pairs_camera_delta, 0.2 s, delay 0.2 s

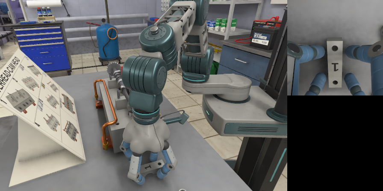R 10 190 473, 3 88 47, -46 43 -78, 56, tips 0 -37 158, 37 0 158, 0 38 158, -37 0 158. Base. Camera 413, -3 -88 -47

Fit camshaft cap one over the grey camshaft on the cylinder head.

position x=+0 y=+0 z=+0 rotation rx=+0.0 ry=+0.0 rz=+0.0 grip=-14 thumb thumb_x=+0 thumb_y=+9 thumb_z=+0 index index_x=-8 index_y=+0 index_z=+0 middle middle_x=+0 middle_y=-7 middle_z=+0 ring ring_x=+8 ring_y=+0 ring_z=+0 | base forward=+0 left=+0 turn_left=+0.0
